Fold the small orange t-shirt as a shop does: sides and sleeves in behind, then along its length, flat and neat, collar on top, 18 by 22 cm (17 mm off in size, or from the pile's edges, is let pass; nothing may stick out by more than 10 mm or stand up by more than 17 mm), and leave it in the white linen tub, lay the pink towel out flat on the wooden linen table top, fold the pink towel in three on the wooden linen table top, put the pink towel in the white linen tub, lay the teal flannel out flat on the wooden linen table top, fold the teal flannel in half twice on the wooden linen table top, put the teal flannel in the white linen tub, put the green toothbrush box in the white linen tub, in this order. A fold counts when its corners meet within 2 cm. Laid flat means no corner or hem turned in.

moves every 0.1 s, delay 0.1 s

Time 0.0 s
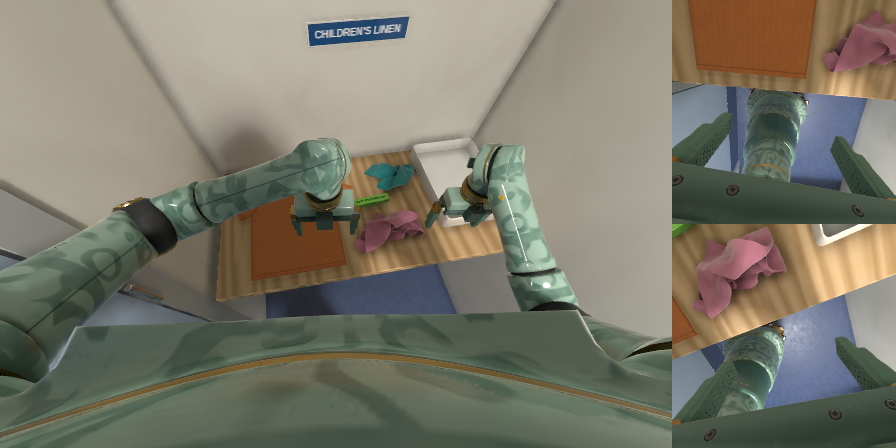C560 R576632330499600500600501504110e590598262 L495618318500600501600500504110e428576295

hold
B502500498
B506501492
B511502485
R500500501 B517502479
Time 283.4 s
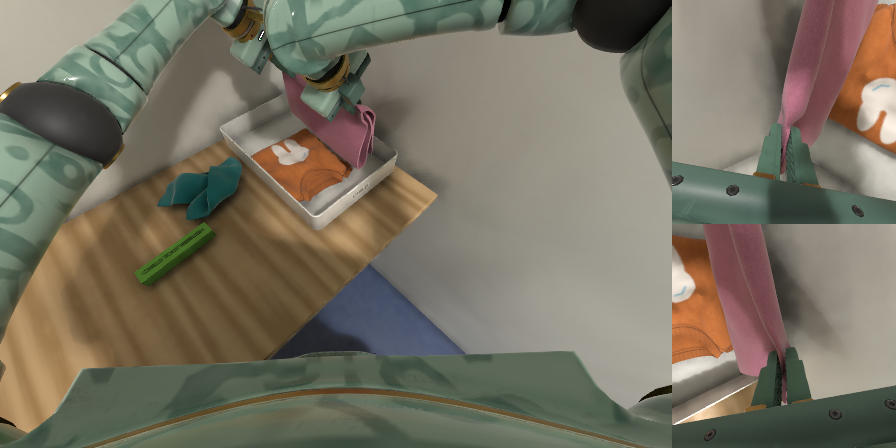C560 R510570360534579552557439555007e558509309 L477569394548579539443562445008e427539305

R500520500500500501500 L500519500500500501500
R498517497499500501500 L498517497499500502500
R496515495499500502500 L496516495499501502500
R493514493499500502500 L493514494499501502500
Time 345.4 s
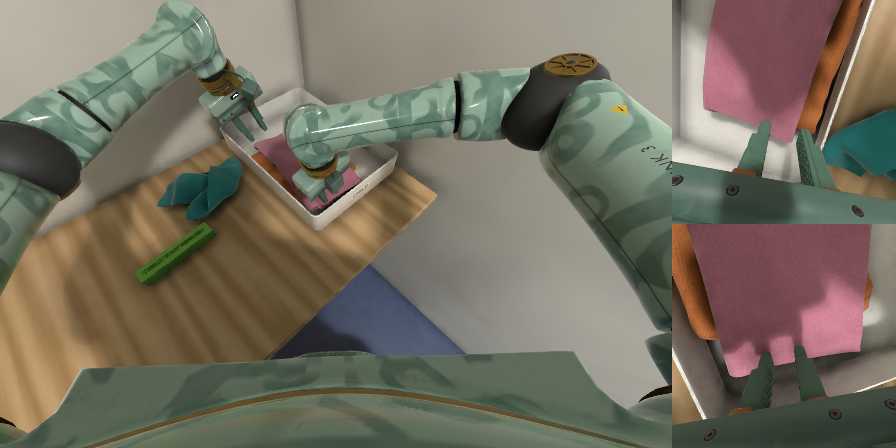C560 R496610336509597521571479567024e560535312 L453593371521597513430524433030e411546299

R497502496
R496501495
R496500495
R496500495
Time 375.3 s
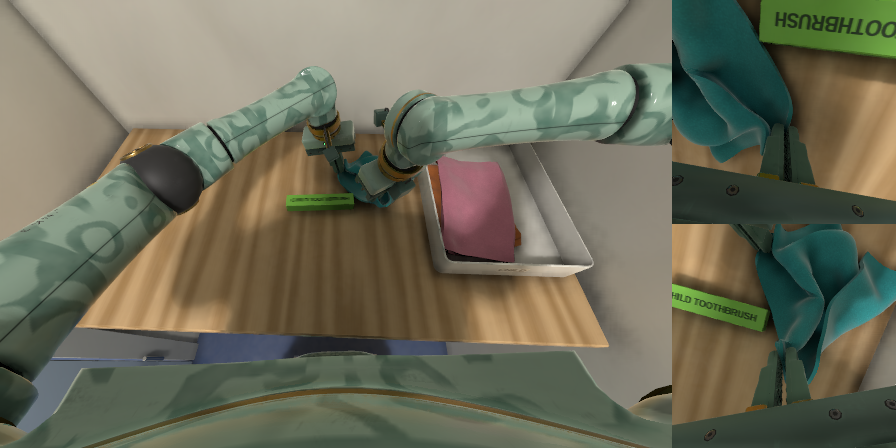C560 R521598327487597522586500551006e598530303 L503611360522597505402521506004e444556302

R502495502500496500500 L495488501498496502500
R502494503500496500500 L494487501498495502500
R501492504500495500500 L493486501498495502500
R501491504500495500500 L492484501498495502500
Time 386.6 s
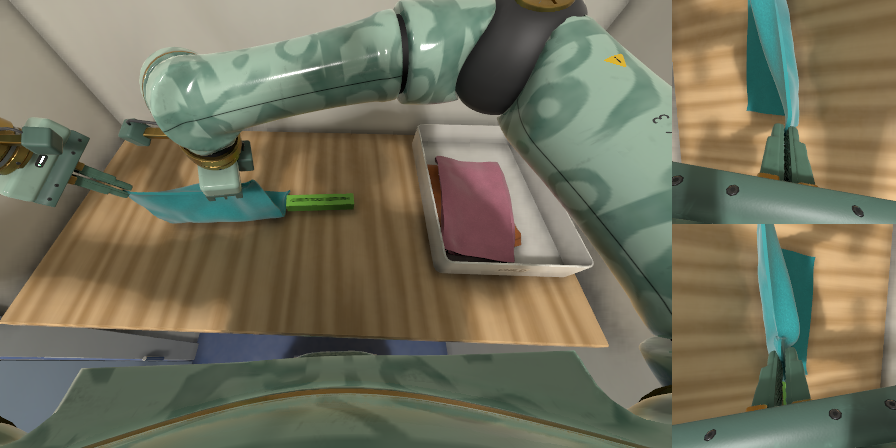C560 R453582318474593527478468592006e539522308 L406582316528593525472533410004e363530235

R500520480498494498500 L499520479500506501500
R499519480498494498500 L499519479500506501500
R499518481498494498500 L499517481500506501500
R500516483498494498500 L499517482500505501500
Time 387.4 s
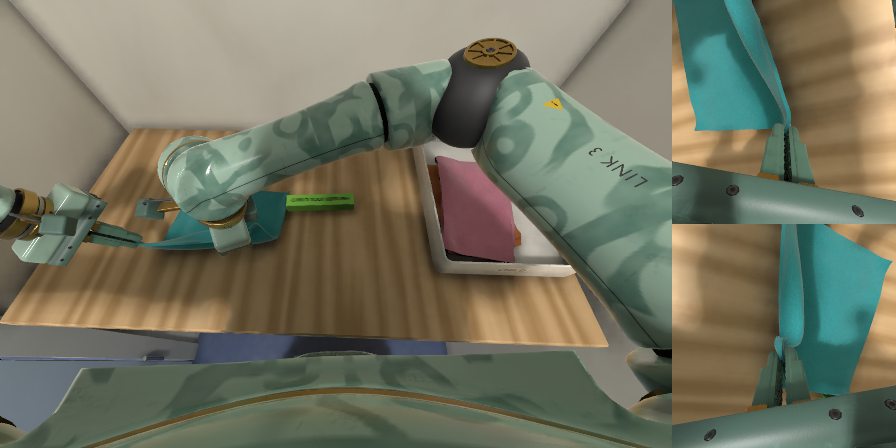C560 R452599302475595517461474588006e535531307 L406598300529594520456532416004e363527224

R500511488499496498500 L500511487500504501500e500501492
R500510488498496498500 L500510488500503500500
R500510489498496499500 L499510489500504500500
R500509490499496499500 L499509490500504501500
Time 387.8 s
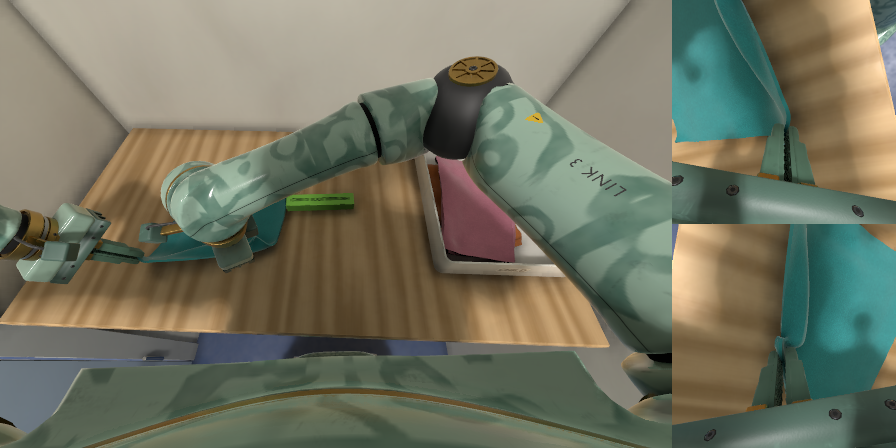C560 R452604296476596514455477586006e534534306 L406603294529594519451532419004e364526221

R499508490499496499500 L500508490500503501500
R499508491499497499500 L500508490500503500500
R500508492499497499500 L500508491500503500500
R500507492499497499500 L500507492500503501500
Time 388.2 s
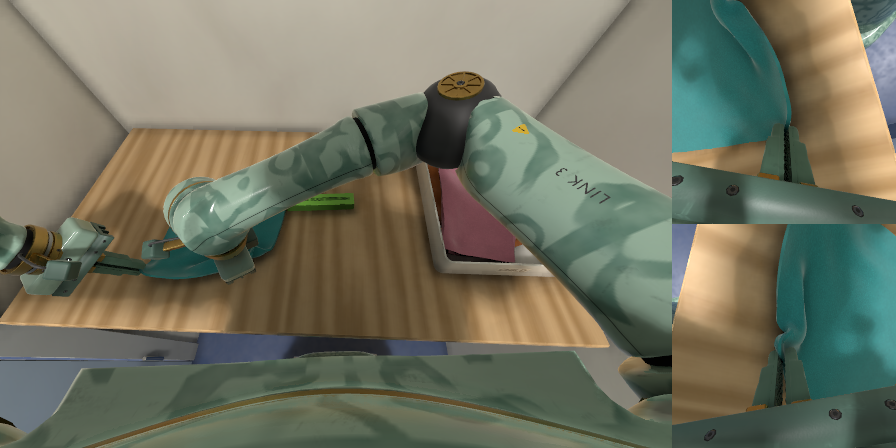C560 R452608292477597511450479584006e532537306 L405607290530594517446531422004e364525220

R500506492499497499500 L500506493500503501500
R500506492499497499500 L500506493500503500500
R500506493 L500506493500502500500
R500503496499499500500 L500503495
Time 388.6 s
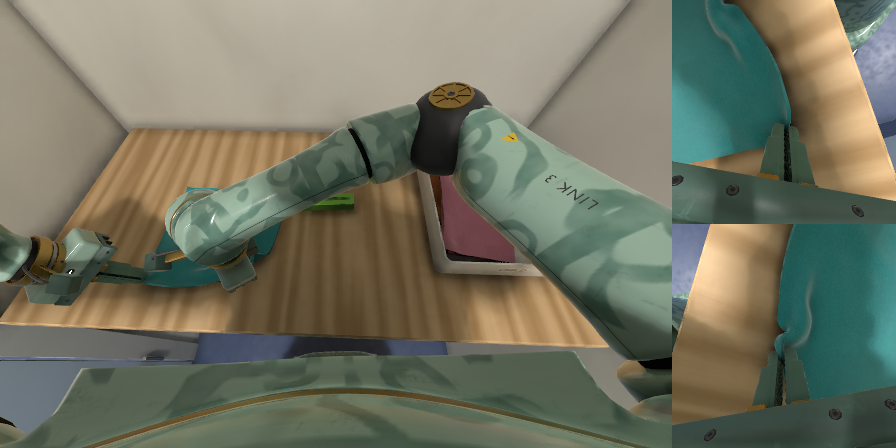C560 R452611289478597509446480582005e531539305 L405610287530594516442531424004e364525219

hold
R501499500500499500500
hold
R500500499 L500500500500501500500
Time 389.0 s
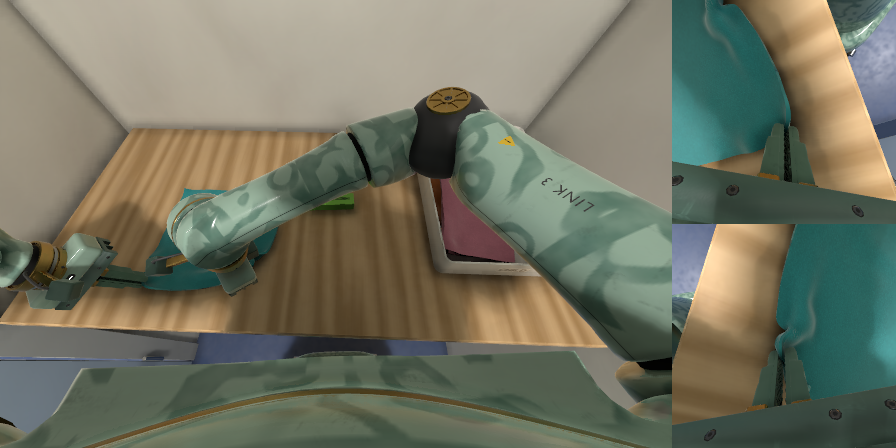C560 R452611288478597508445481581005e531540305 L405611285530594516442531425004e364525218

R499500499 L499500499499501501500
R498500498499499499500 L497500498499502501500
R497501496498497499500 L496500497498502502500
R496501495498496498500 L495501496497503503500
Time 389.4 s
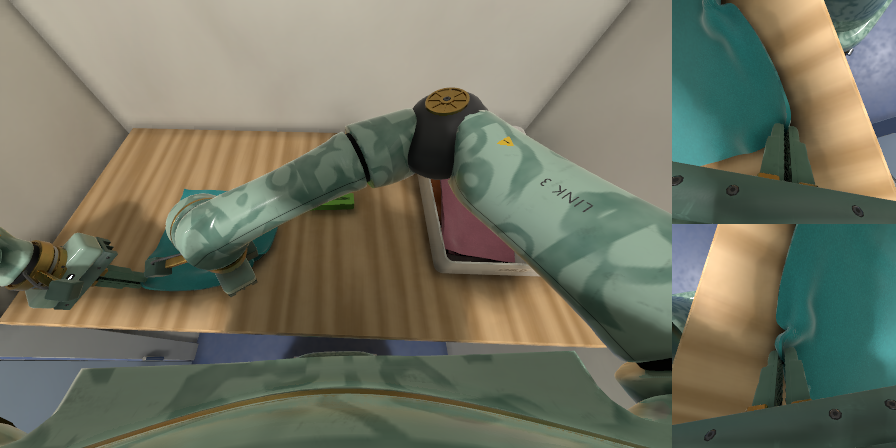C560 R451612288478597507444482581005e531540304 L405611285529595514440530425004e364525219

R496501495498496498500 L495501495496504503500
R496501495497496498500 L494501494496504503500
R495501495497497499500 L495501495496504503500
R496501495498497499500 L496501496497503503500
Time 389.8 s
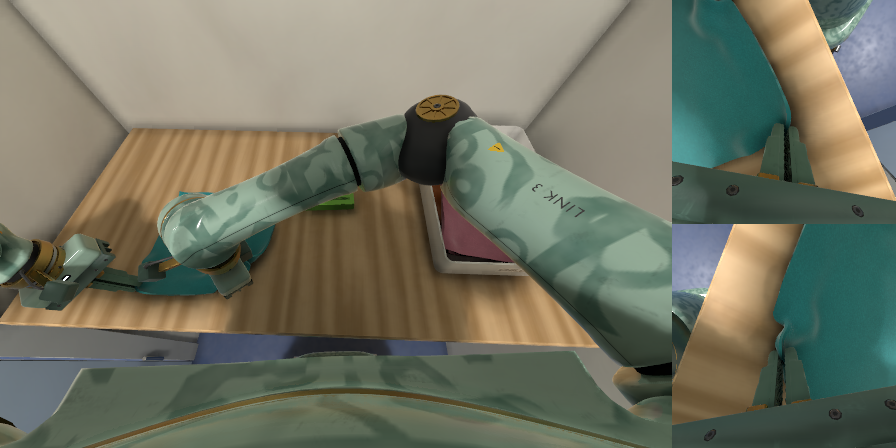C560 R449612286481598503439486578005e528541303 L402612283526596508436523427004e364525220

R497501497499497499500 L496501497497502503500
R498500497498498499511 L496500497498502502511
R501500496498498498500 L497500496497502503500
R503500495498498498516 L496500495497502504511
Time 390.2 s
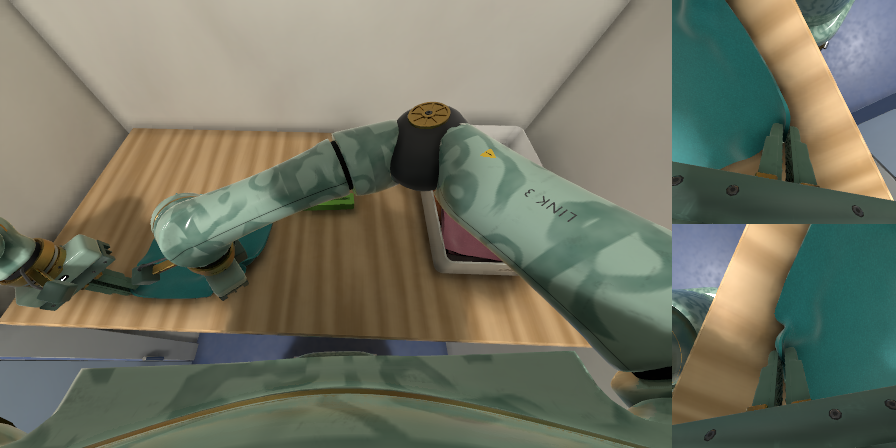C560 R448613284482598499436489576014e527542302 L400612282522597503432518429015e364526221

R505500495498498498500 L496500495496502504500
R506499494497498498514 L495500495496502504511
R506499494497498497500 L495499496496502504500
R505499494497499497514 L496499496496502505509
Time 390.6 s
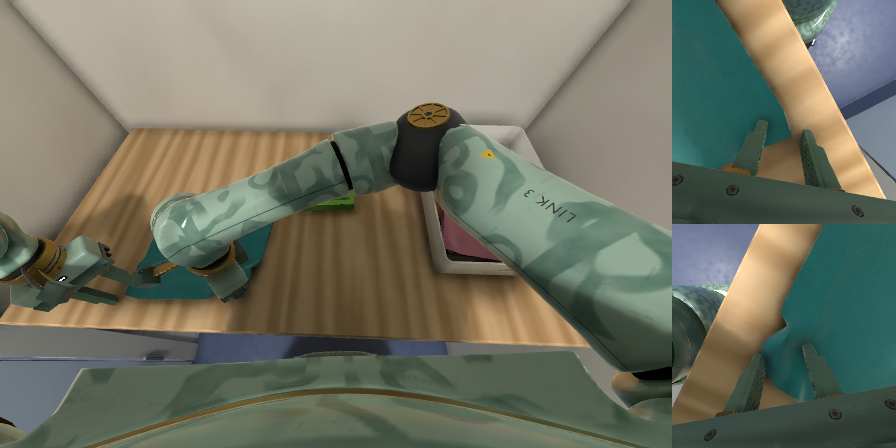C560 R450613282485599495434494575044e527542302 L398612280517599497429510430037e364526222

R505499494497499498500 L496499496496501505500
R506499494498498498500 L496498496496501504500
hold
L500500499499501501500
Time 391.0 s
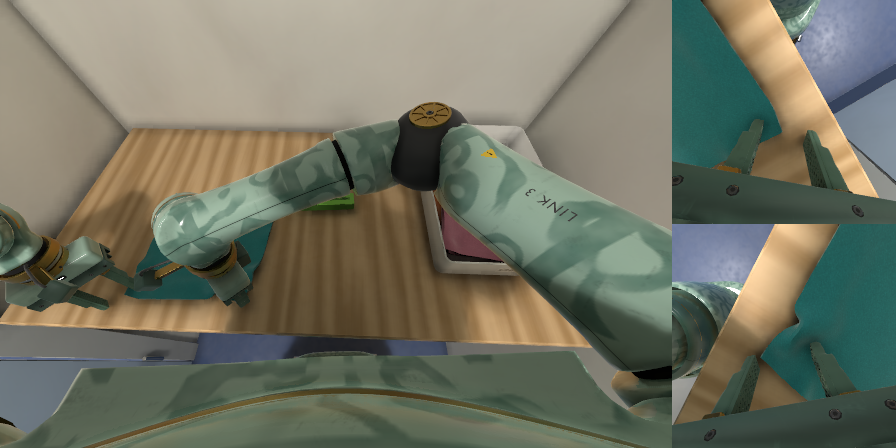C560 R452612280489599491432499573058e527542302 L397612278510599491427501431046e363527224

hold
hold
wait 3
L501500499
hold
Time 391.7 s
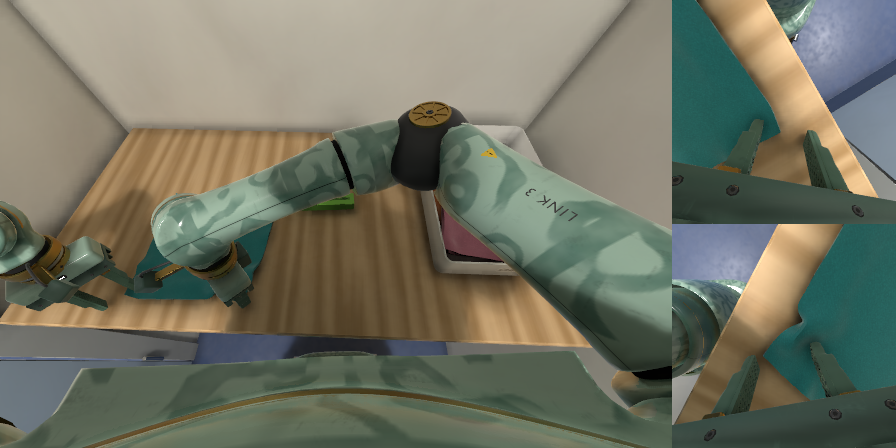C560 R452612280490599491432500573058e527542302 L397612278509599490427500432046e363527224

hold
hold
R501500497500500500495 L501498500
R502500495500500500490 L501497501
R502500495 L502496501
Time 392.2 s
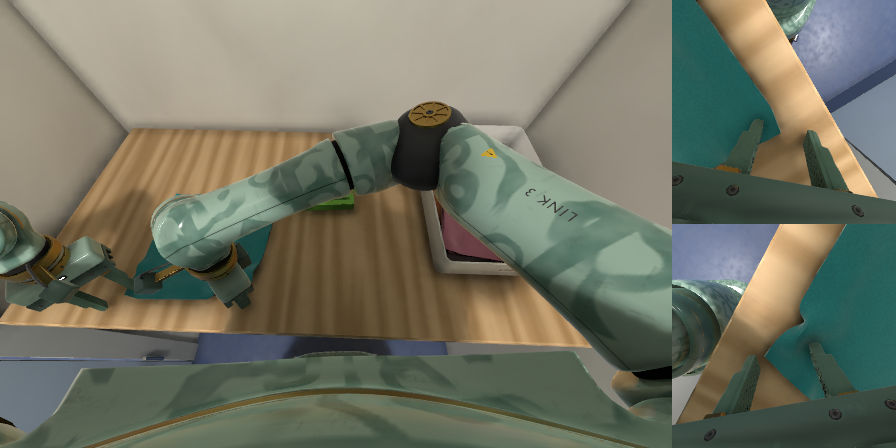C560 R452613279490599491432500573047e527542302 L397612278509599490427500432046e363527224

R502500495500500500494 L502495501
R501500495 L502494502
R501500495 L503493502
R501502496 L503494502
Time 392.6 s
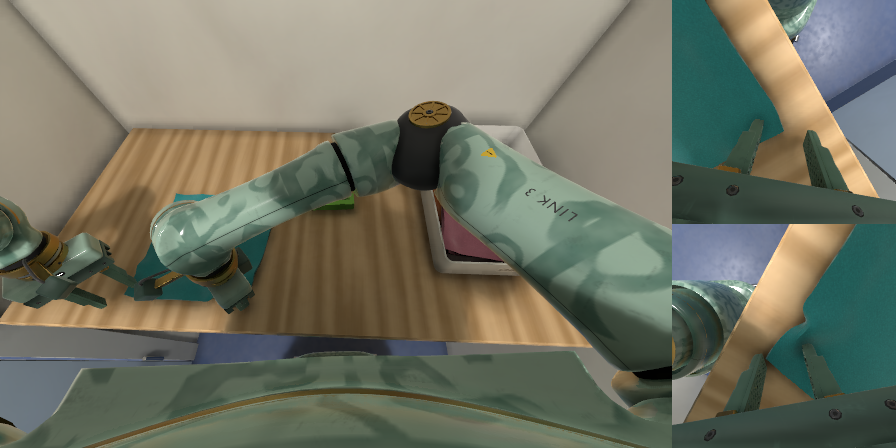C560 R453613277490599491432500573042e527542302 L398610279509599490427500432046e363527224

R502504498 L502495502500500500494
R502505498 L502496502
R501504498 L502497501
R502502499
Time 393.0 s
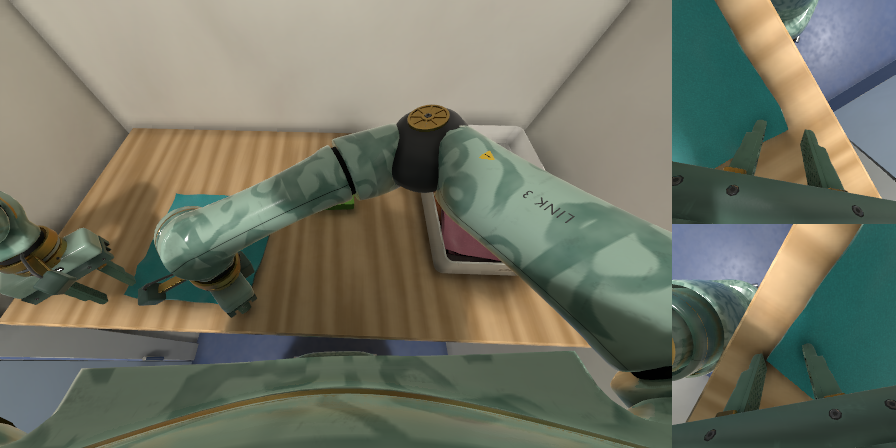C560 R454614276490599491432500573042e527543302 L399608280509599490427500432040e363527225

R504501499
R505501499
R507501499
R508501498
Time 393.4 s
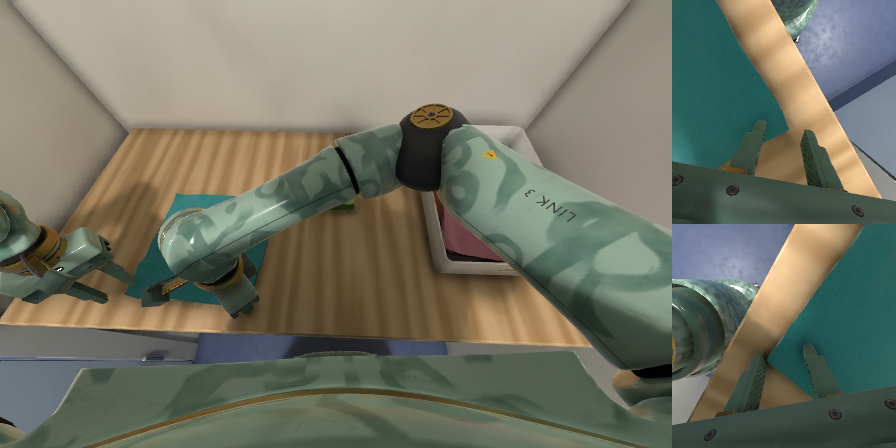C560 R455614276489599491432499573042e528543303 L399608280509599490427500432040e363527225

R509501498
R508501498
R507501499
R506501499
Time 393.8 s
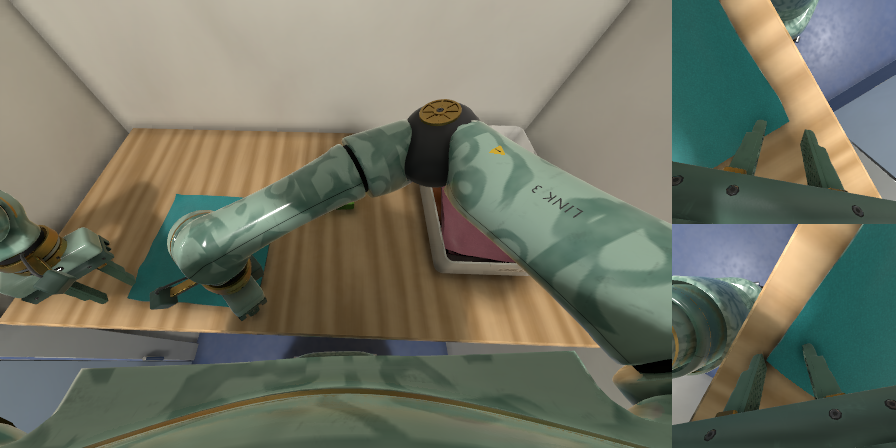C560 R458614275489599491432499573042e530542304 L399608280509599490427500432040e363527225

R505501499
R503497499 L500499500
R502492500
R500490501
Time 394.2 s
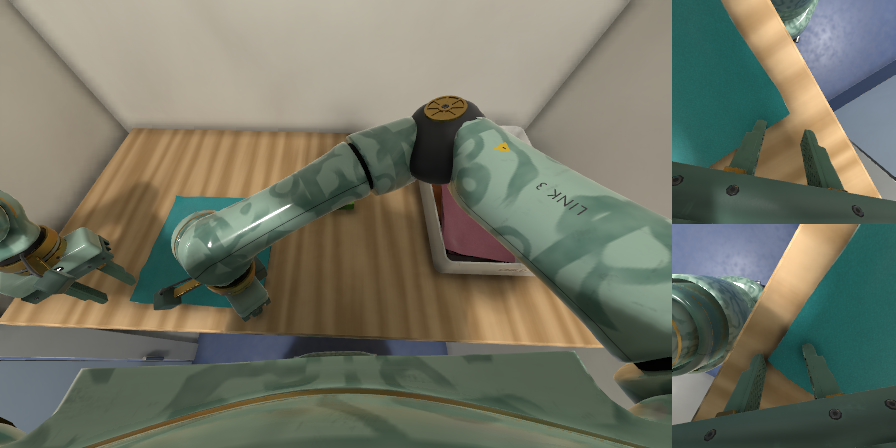C560 R459614275489599491432499573042e531542304 L399608280509599490427500432040e363527225

R499489501
R499489500
R500489500
hold
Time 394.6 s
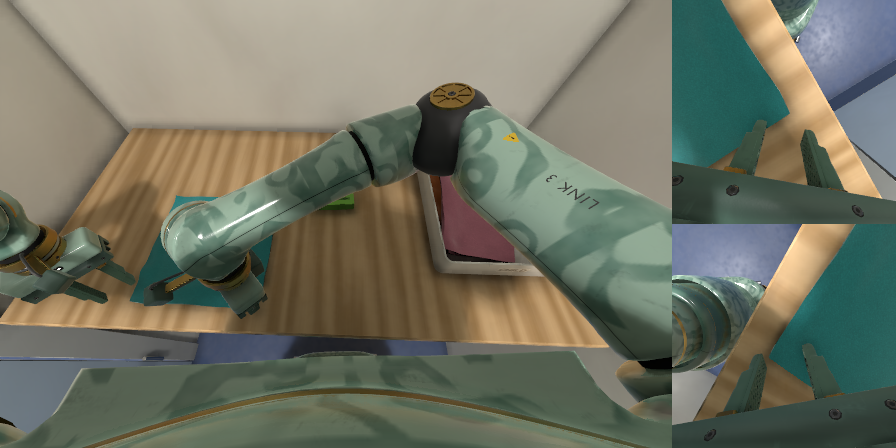C560 R459609275490599491431500573042e531539305 L399608280509599490427500432040e363527225

R500498500
hold
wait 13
R500501500 L501501499500500499500
R501503499 L503503498
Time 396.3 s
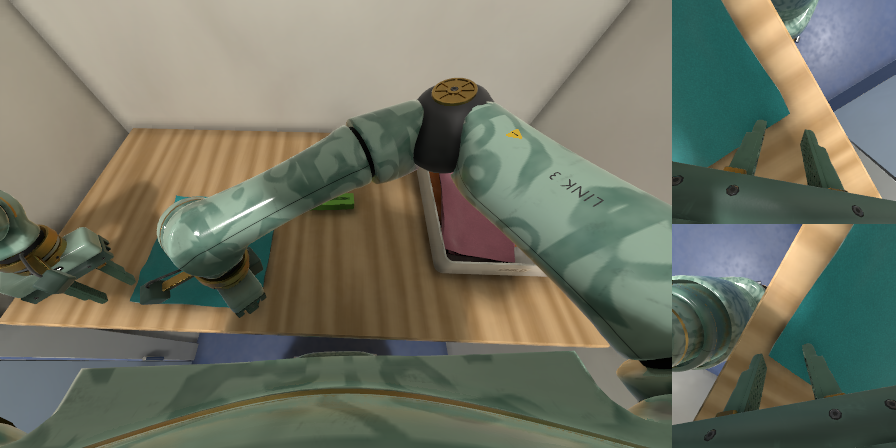C560 R459608275490599491432500573042e531538305 L399608280509599490427500432040e363527225

R501505499501500501500 L504505498501500499500
R501507499502500502500 L505507498502500499500
R501508499502500502500 L506508497502500498500
R502509498502500502500 L507508497502500498500
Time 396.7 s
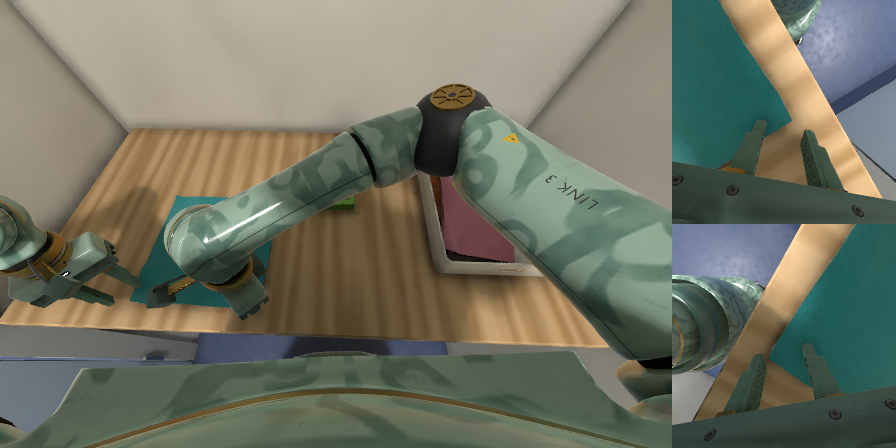C560 R459611275488599493432497573042e532539305 L400610279511599491427502432040e363527225

R502509498502500502500 L507508497502500498500
R501508499502500502500 L506507497502500498500
R501506499 L504506498
R501504499501500501500 L503504499501500499500
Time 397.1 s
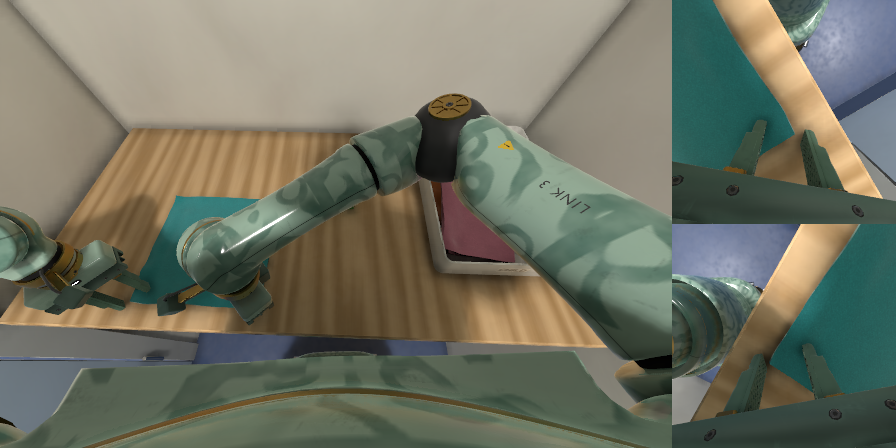C560 R460615274485599495432493573042e533541305 L403614278514599494427506432040e363528225

L502502499
hold
hold
R500502501501500500494 L502502500500499499495
R499502502501500501489 L503502501500499499490
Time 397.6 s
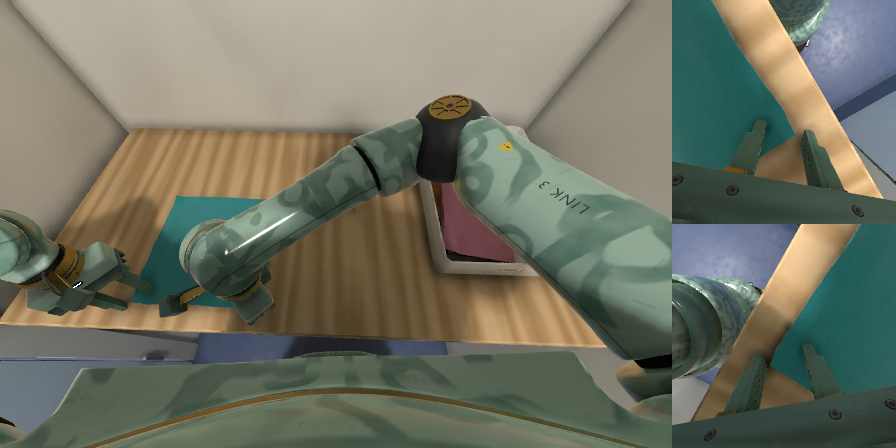C560 R460615274485599496432493573041e533542305 L403614278514599495427507432040e363528225

R497502504 L504502502501500498500
R497501503501500501493 L503502502501500498495
R497501503502500501500 L503502502
R498501502502500502496 L503502502501500498494
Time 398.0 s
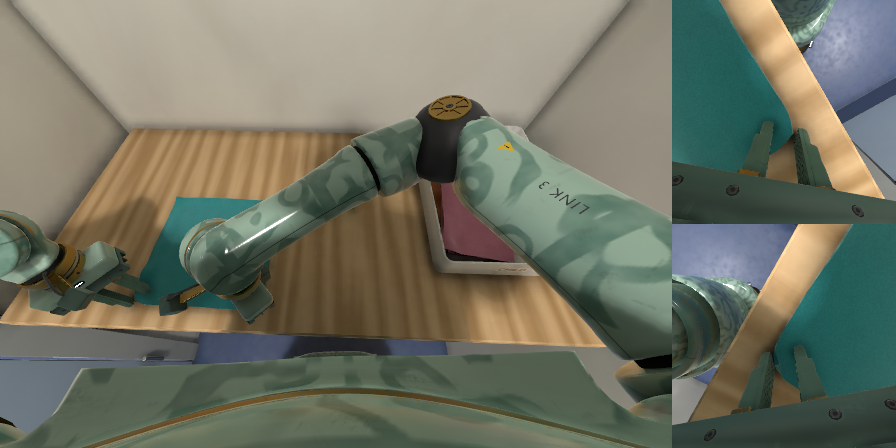C560 R459615275484599497432491573024e533542305 L404614279516599496427509432025e363528225

R497501502502500502500 L503502503
R497501503502500502495 L502502502502500498497
R497502504502500502500 L502502502502500498500
R498501503502500502496 L502502502502500498495
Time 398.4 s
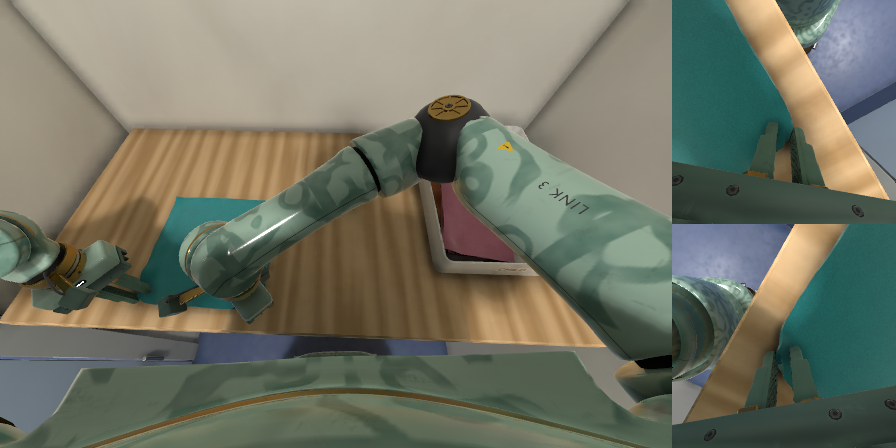C560 R458615276482598499432488572016e533542305 L405614280518598498428512432016e363527224

R497501503502500502500 L503502503502500497500
R498501502 L502502502502500497500
L501502501502500498500
R499501501
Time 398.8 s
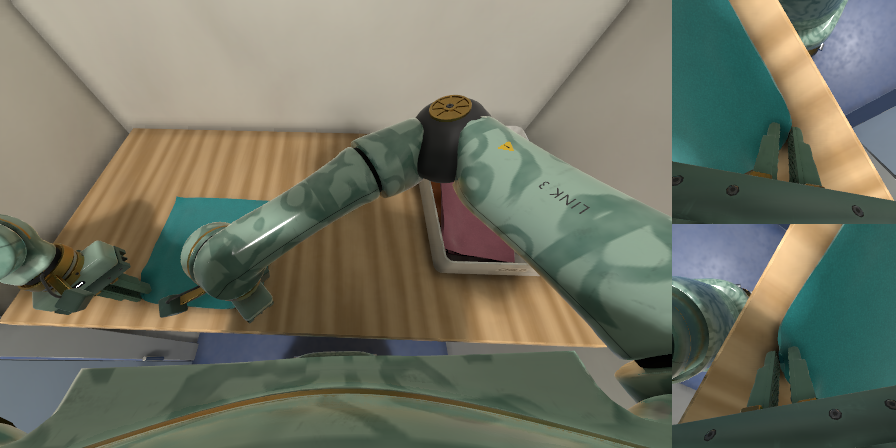C560 R458615277480598501432485572012e533542305 L406614280521598501428517433012e363527223

L501502501500500499500
hold
hold
R498501502501500501496 L502502502501500498497
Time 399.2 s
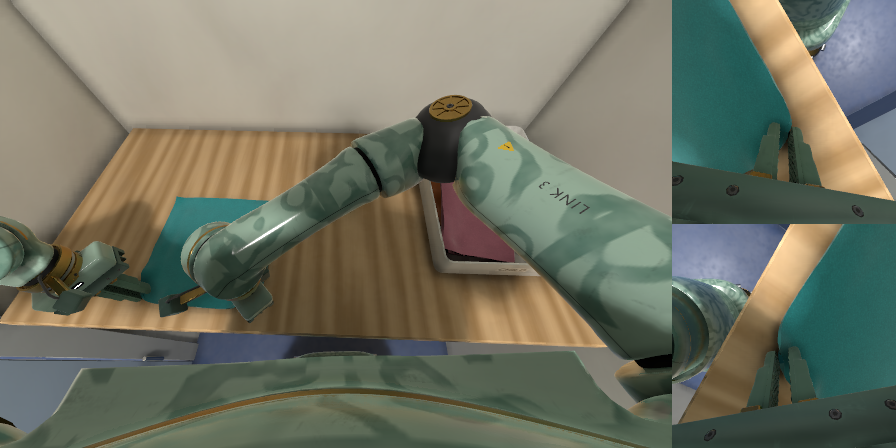C560 R458615277480598501432485572012e533542305 L406614280522598502428518433012e363526223

R498501502501500501494 L502501503502500497494
R498501501500500500500 L502501503502500498494
L501501501
hold
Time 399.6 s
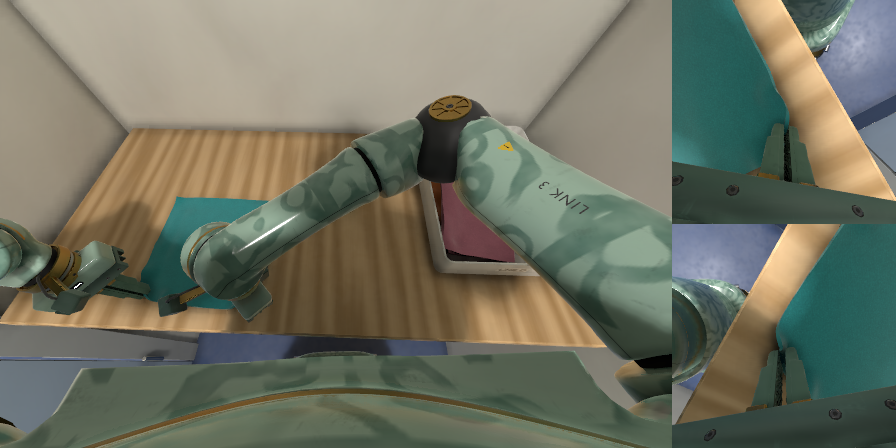C560 R457615277479598502432484572006e533542305 L406614281524597504429520433004e363526222

hold
hold
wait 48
R501495502499502500500 L501496502499498500500
R501489504498505500500 L501490504497496500500
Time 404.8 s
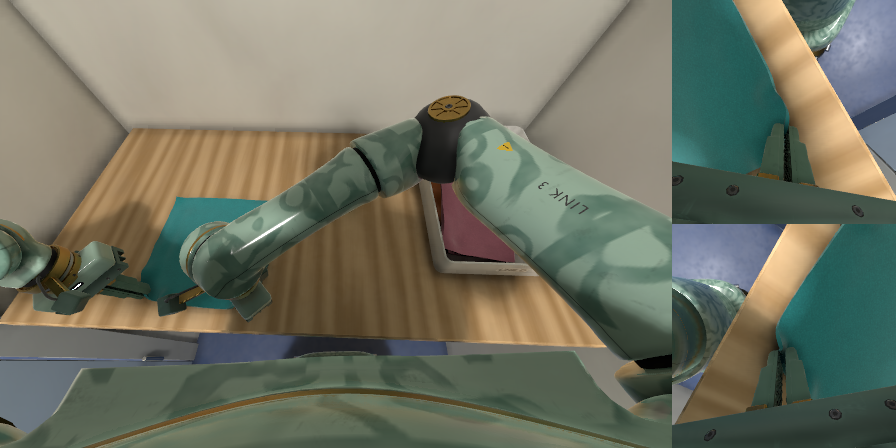C560 R457614277479598502433484572006e533542305 L406614281524597504429521433004e364526222

R500486505497506500490 L500486506497495501500
R500486505497506499500 L500486506497494501500
R501485506497506499500 L500486505496494501500
R501485507497506500500 L500485506496494501500
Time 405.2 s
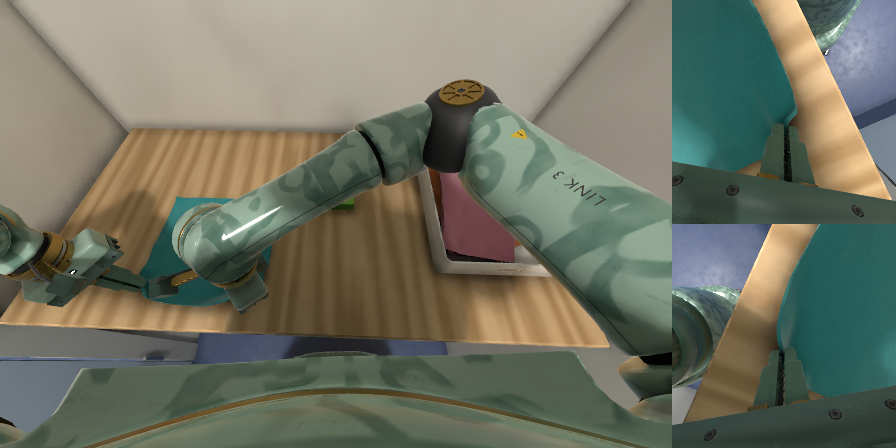C560 R457609280480598500439488578004e534539306 L406608283523597502434517426004e364526223

R501485507496507500500 L500484508496493501500
R501484508496508499500 L500484508496492501500
R501484509496508499500 L500484509496492501500
R501483509496509499500 L500484510495491501500
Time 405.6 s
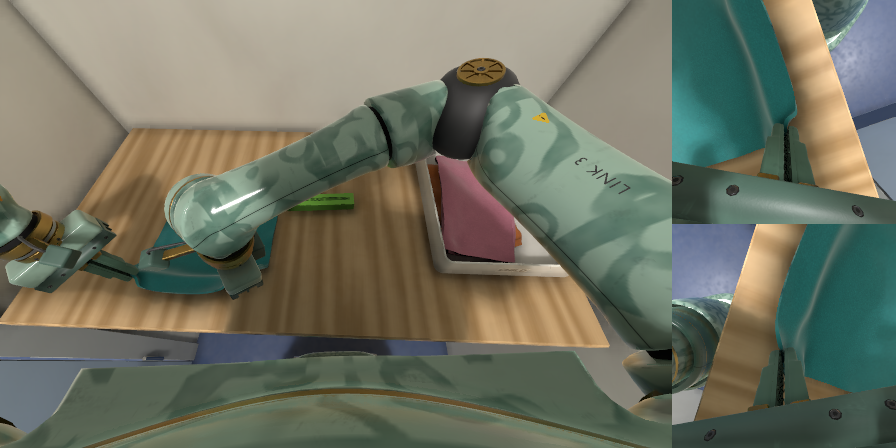C560 R458602283481598497448493585004e536534307 L406601286522598498443511419004e363527225

R501483510495510499500 L500484511494490502500
R501484512494511499500 L501484512494490502500
R502484513494512499500 L500484513494489502500
R502485514494512499500 L500485514493488502500
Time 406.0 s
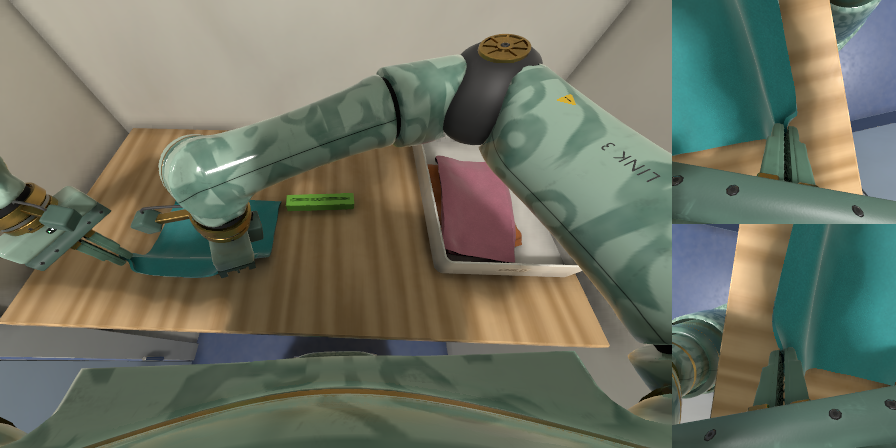C560 R458595288481598492461500592004e538530308 L406595291520598493455503411004e363529230

R502486516494513499500 L500486515493488502500
R502488517494513499500 L500488517493487502500
R502490517493514499500 L500490518493486502500e504506525
R502491518493515499500 L500492519492486502500
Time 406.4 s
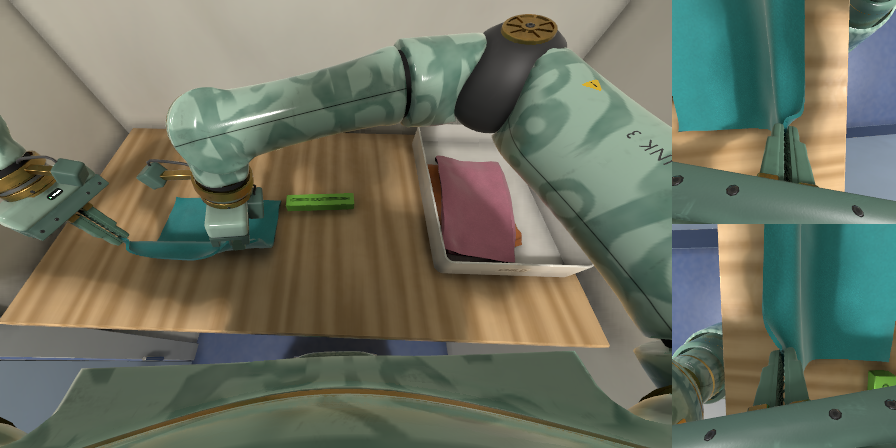C560 R459589295481597487479509597004e541527309 L406589298520597487474492404004e364533239

R502493520493515499500 L500493519492486503500
R502496521493515499500 L501496520492485503500
R502500522493516500500 L501500522492484502500
R502504524493517500500 L501504524492483501500
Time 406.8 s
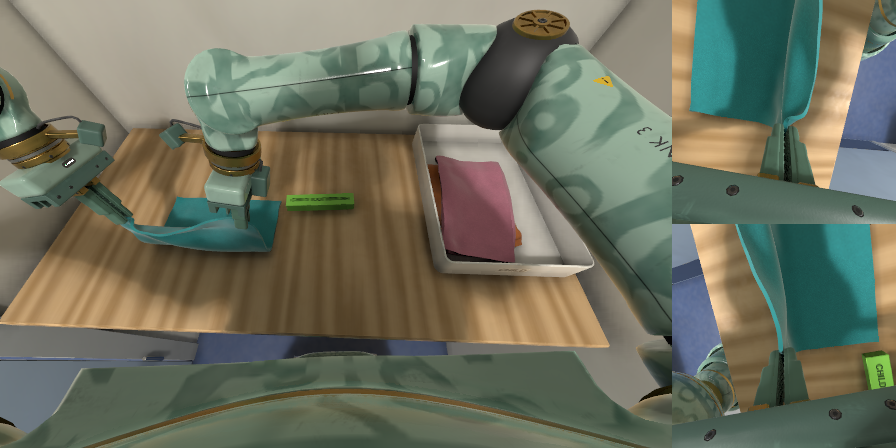C560 R459587304479596481502520598004e543526309 L406587307520596479496480402004e366535250

R503508526493518501500 L501509526493483501500
R503512528494517501500 L501513527494483501500
R502515527494517501500 L501515526494483500500
R502517524494517501500 L500516524494483500500
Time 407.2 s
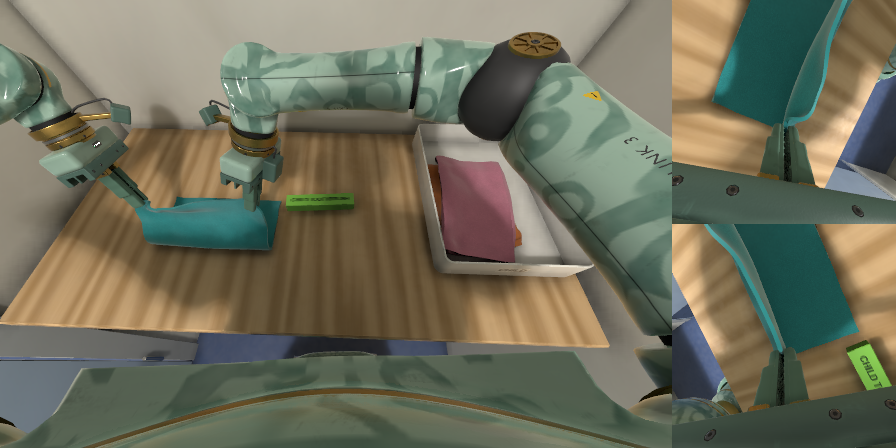C560 R460591316473593477526530592004e545530310 L406591318526593475520469407004e371538262

R502516520495515500500 L500516520495485501500
R501514516496513500500 L501515516496488501500
R500512512497510500500 L501513513498491501500
R501511511499506500500 L500512511500493501500
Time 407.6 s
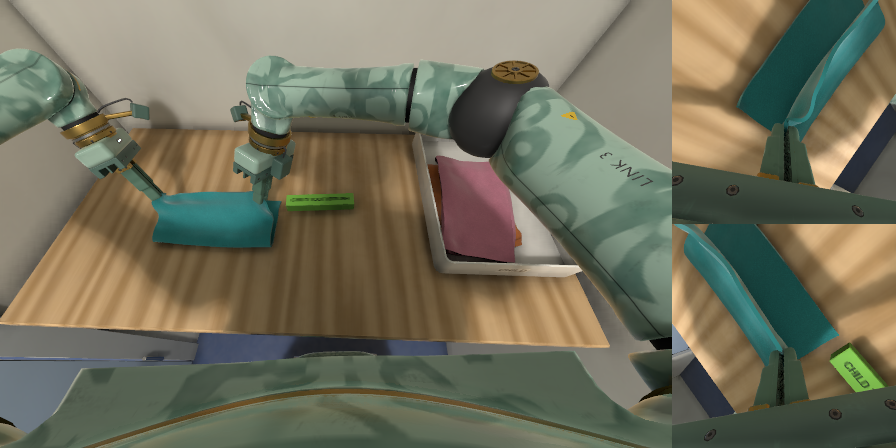C560 R461598324467591476545537581004e545536310 L406598327531591473539462416004e376542270

R501511509500505500500 L500511510501495501500
R501510508500505499500 L500510508501496501500
R501509508500504499500 L500509507500496501500
R500509507500504500500 L500509506500496501500
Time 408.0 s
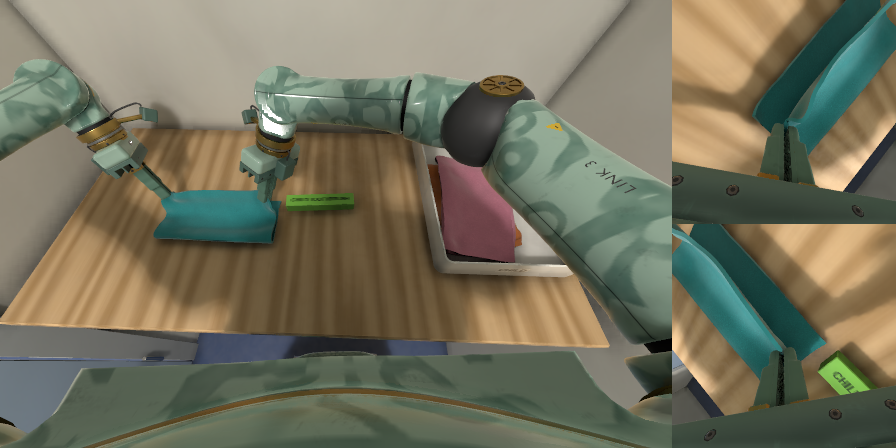C560 R461603328467592478551538577004e544539309 L406602331532592475546462419004e379544273

R500508505500504500500 L501508505500496500500
R501507504500504499500 L500507504500496500500
R500507503500503499500 L499507503500497501500
R500506502500503500500 L500507503500497501500
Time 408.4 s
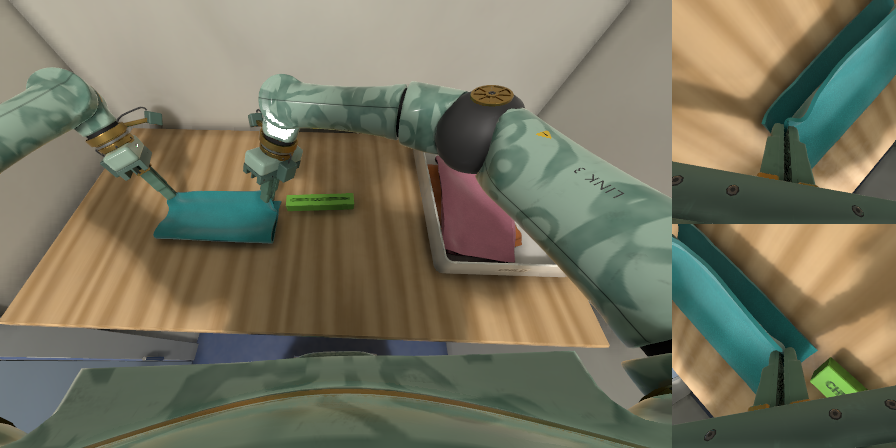C560 R461607331466592479555537574004e543541308 L406606333533591476550462422004e380546275

R500506502500503500500 L501506502
R501506501500503500500 L501505501500498501500
R500505500500503499500 L500505501500497501500
R500504501 L500504500
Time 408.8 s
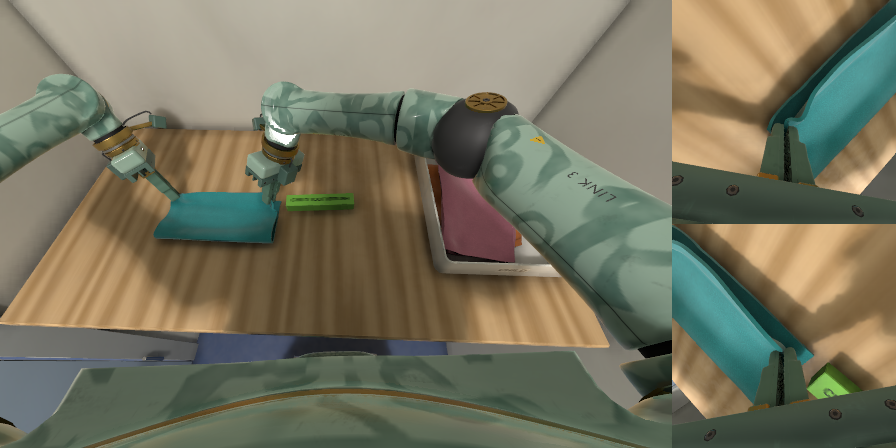C560 R461610331465592480558537572004e542543308 L406609334533592477553462424004e381547276

R500502500500501500500 L500502500
hold
hold
hold
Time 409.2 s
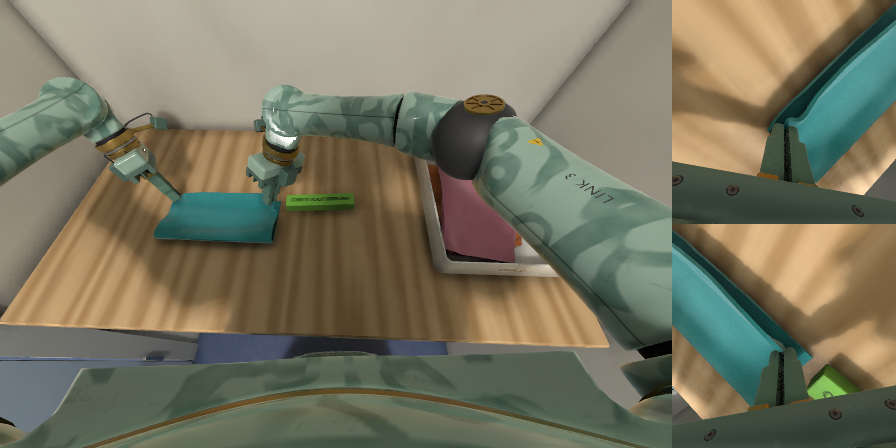C560 R461610332465592481560537571004e542544308 L406610335533592478554462425004e381548276

R500500500
hold
L500500499
R501501499 L500501499
R502502499 L501502499
R502502500 L501503500500499500500
